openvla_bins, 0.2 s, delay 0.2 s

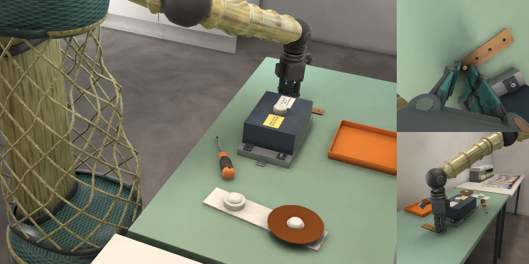R 286 -102 1750, -3 84 55, 26 53 -81, 22. Camera 1701, 3 -84 -54

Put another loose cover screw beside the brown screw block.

128 117 121 128 128 128 49
